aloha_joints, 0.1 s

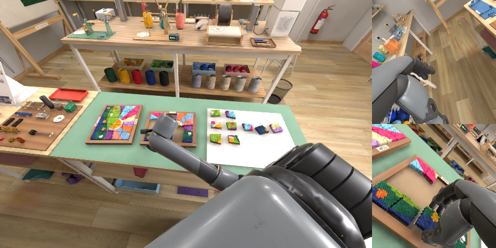R joints 4 12 -28 111 -19 -90 59, 516 -180 55, 0 0 -100, 86 -51 0, 42, tips 16 17 124, 26 75 124, 6 75 125, -14 43 56. L joints -13 107 14 123 68 -89 102, 484 477 308, 0 1 -100, -39 -92 0, 96, tips 17 13 122, 29 -106 123, 6 -107 125, -18 -107 121. Torso joints 682. Base. Head -31 50. Camera 116 -40 632, 54 -33 -77, -52 -85 0
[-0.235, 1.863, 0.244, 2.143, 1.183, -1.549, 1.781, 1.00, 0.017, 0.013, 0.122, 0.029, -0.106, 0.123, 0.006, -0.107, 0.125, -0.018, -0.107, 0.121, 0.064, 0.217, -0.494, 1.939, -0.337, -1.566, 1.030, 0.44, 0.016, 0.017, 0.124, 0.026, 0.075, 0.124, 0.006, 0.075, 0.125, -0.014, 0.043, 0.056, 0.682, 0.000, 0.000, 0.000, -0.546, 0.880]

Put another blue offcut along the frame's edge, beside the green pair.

[-0.235, 1.867, 0.242, 2.143, 1.184, -1.547, 1.783, 1.00, 0.017, 0.013, 0.122, 0.029, -0.106, 0.123, 0.006, -0.107, 0.125, -0.018, -0.107, 0.121, 0.055, 0.222, -0.494, 1.921, -0.333, -1.535, 1.032, 0.28, 0.018, 0.027, 0.122, 0.026, 0.070, 0.123, 0.006, 0.070, 0.123, -0.013, 0.043, 0.056, 0.682, 0.000, 0.000, 0.000, -0.545, 0.879]
